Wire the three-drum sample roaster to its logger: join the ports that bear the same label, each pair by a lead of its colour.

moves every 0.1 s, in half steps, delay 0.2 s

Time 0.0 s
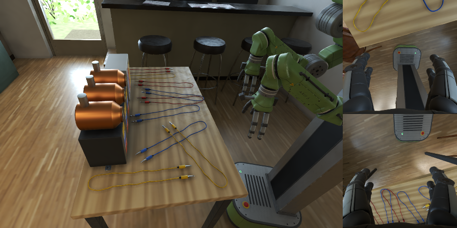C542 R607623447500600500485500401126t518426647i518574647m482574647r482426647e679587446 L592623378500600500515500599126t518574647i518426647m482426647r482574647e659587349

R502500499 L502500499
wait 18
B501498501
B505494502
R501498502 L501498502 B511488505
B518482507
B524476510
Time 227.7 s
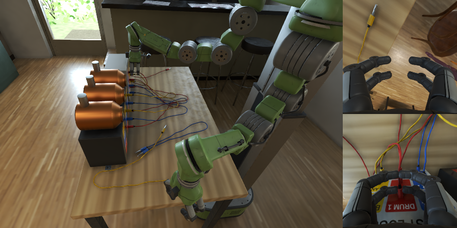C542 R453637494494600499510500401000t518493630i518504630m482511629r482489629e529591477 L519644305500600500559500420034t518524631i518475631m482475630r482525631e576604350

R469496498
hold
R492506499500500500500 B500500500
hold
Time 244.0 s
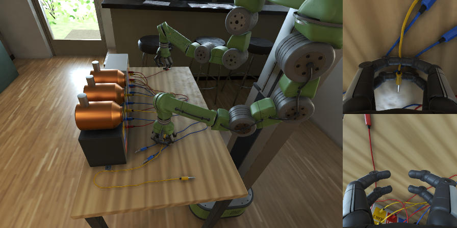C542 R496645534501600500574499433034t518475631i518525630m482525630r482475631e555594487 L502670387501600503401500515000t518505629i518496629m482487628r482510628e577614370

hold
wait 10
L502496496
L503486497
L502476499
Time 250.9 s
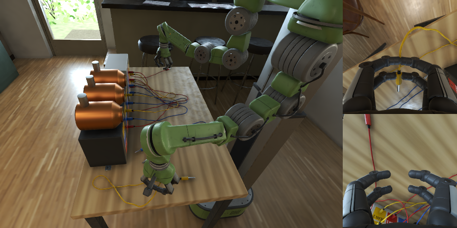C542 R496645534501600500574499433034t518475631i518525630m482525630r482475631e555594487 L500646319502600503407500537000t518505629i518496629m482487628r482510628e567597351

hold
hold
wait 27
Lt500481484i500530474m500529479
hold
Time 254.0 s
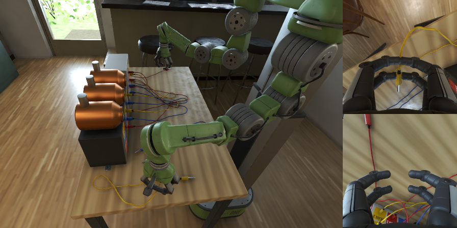C542 R496645534501600500574499433034t518475631i518525630m482525630r482475631e555594487 L500646319502600503407500537000t518506629i518495629m482487628r482510628e567597351

R502498499 Li500530473
R501496489 Lm500529478r500471477
R498494476
R492490448500502500500
R487486424 L502498499
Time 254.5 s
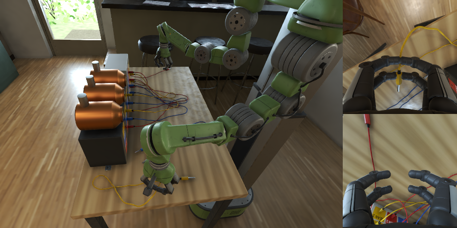C542 R496645533501600500574500433034t518475631i518525630m482525630r482475631e555595486 L500646319502600503407500537000t518506630i518495630m482487628r482510628e567597351

R483480404498504501500
R481478392498504501500
R481478387498504501500
R480478388498504501500
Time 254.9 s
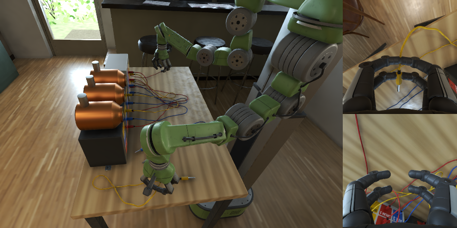C542 R492641514500600500572500431034t518475631i518525630m482525630r482475631e558595478 L500646319502600503407500537000t518506630i518495630m482487628r482510628e567597351

R479478386498506501500
R479478386
R480480388497504500500
R480478388497504500500
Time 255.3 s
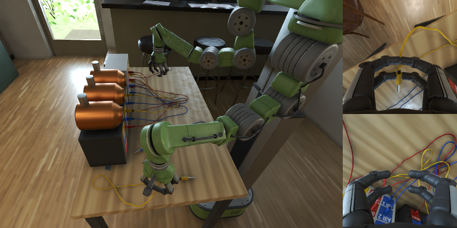C542 R488637493500600501570501429034t518475631i518525630m482525630r482475631e559595472 L500646319502600503407500537000t518506630i518495630m482487628r482510628e567597351

R479478386497504500500
R480478388497504500500
R480478388498504501500
R480476388497504503500
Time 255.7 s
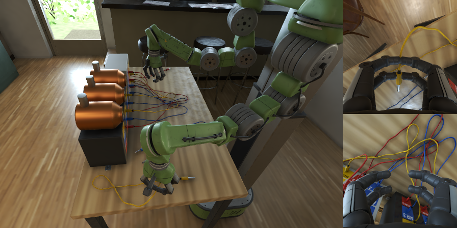C542 R483632467500600500568500427034t518475631i518525630m482525630r482475631e556594465 L500646319502600503407500537000t518506630i518495630m482487628r482510628e567597351

R480478388497504503500
R481480389497506500500
R483484388498506501500
R486490388
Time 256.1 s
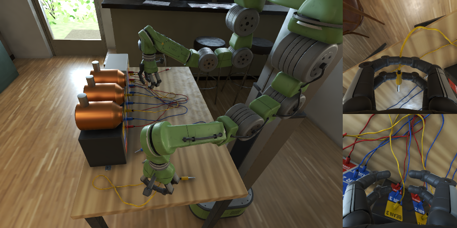C542 R478628443499600500565500424034t518475631i518525630m482525630r482475631e550592457 L500646319502600503407500537000t518506630i518495630m482487628r482510628e567597351

R492504390498504501500
R498516391497504503500 Le500486500
R506530394497504503500
R512542397497504503500
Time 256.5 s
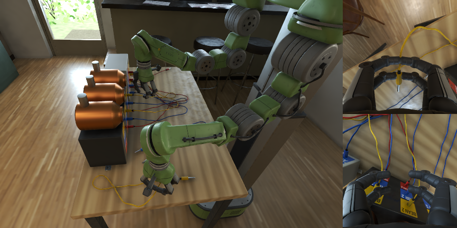C542 R476629420499600500563501422034t518475631i518525630m482525630r482475631e544593448 L500646319502600503407500537000t518506630i518495630m482487628r482510628e567596351

R517554401498504501500
R521562405498506501500
R522566409
R524570411496504501500
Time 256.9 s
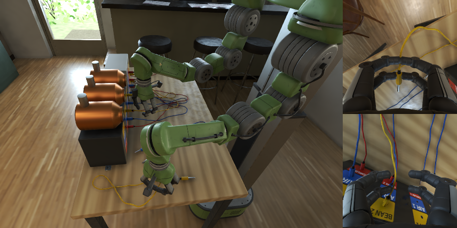C542 R478637401498600500561501420034t518475631i518525630m482525630r482475631e543598440 L500646319502600503407500537000t518506630i518495630m482487628r482510628e567595351

R523572414496504501500r500504499
R520572422
R514560443
R509546471
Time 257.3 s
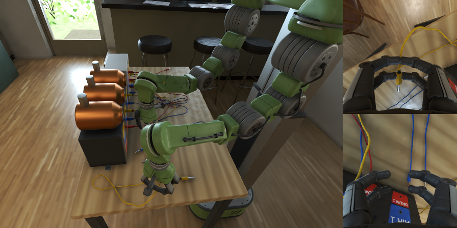C542 R483652383498600499557501418034t518475631i518525630m482525630r482475631e543604432 L500646319502600503407500537000t518506630i518495630m482487628r482510628e567595351

R503528492497500503500r500499500
R501514502
R501506504
hold
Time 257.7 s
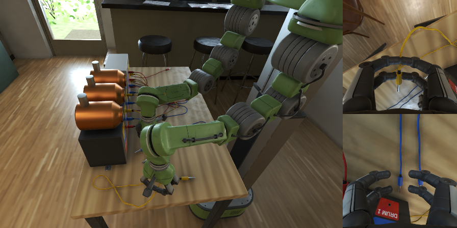C542 R484661376497600499557500418033t518475631i518525630m482525630r482475630e544607428 L500646319502600503407500537000t518506630i518495630m482487628r482510628e567595351

hold
R501498502
hold
hold
